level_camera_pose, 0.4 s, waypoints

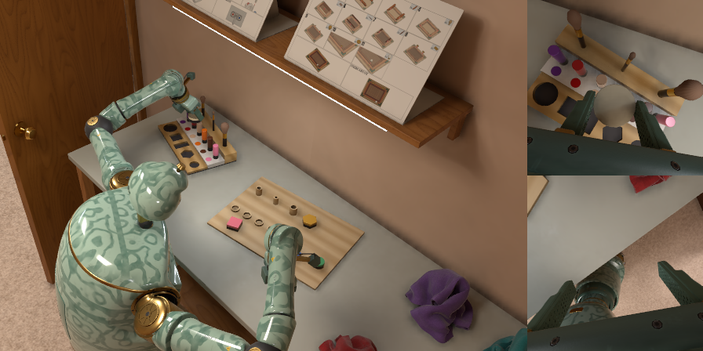R 100 1215 906, 0 100 0, 33 0 -94, 110. L -193 1254 1751, 34 87 36, 73 0 -68, 53. Base. Camera 1413, 3 66 75, 100 -5 0
R525804477500600500533500406110 L452813688534587536573500432053 B500500500

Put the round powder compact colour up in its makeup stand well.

L427833709530587540580500440043
